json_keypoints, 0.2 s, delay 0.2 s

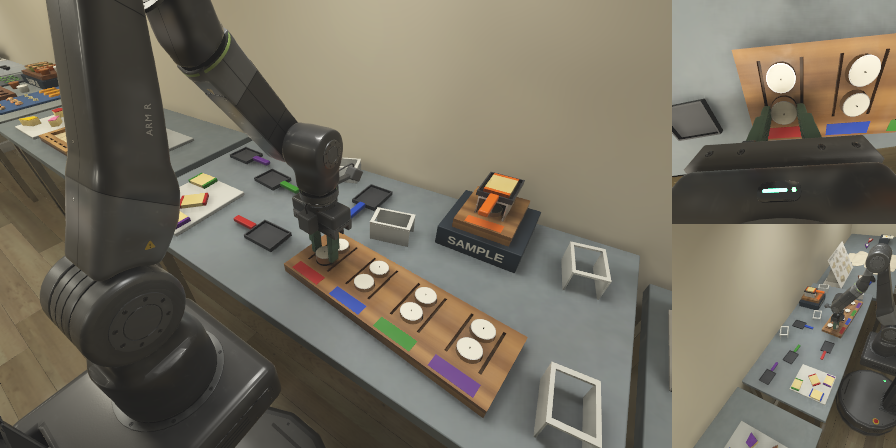R 393 -49 49, 0 0 -100, -11 -99 0, 37. Base. Camera 26 -385 512, 60 50 -62, 60 -80 -5
{"arm": {"points": [393.6, -49.4, 169.0, 396.2, -21.0, 49.0, 390.0, -77.5, 49.0]}, "base": [0.0, 0.0, 0.000]}

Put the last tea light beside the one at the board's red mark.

{"arm": {"points": [393.4, -49.4, 158.6, 396.9, -12.7, 38.6, 388.8, -86.1, 38.6]}, "base": [0.1, 0.0, 0.000]}
